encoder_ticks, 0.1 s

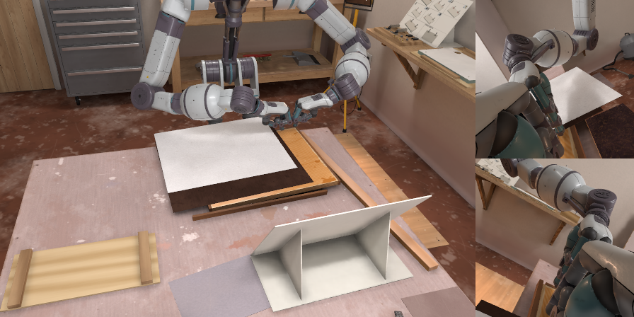R joints 29 27 -45 120 66 -63 -39, 388 111 816, -10 33 -94, 3 94 33, 0, tips 29 54 100, 26 60 154, 8 52 90. L joints 10 53 -16 121 97 -62 -62, 390 177 826, -8 -34 -94, -11 94 -33, 0, tips 30 -55 100, 26 -59 153, 9 -52 90. Torso joints 510. Base. Camera 1754 -424 1678, -79 20 -57, 24 97 2
2383,2358,1540,3408,2799,1334,1609,0,29,54,100,26,60,154,8,52,90,2159,2646,1867,3427,3152,1339,1340,0,30,-55,100,26,-59,153,9,-52,90,510,0,0,2048

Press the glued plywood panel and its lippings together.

2391,2356,1535,3407,2794,1323,1620,0,30,55,100,26,58,153,8,54,93,2165,2646,1858,3432,3140,1335,1344,0,30,-55,100,26,-59,153,8,-55,94,510,0,0,2048
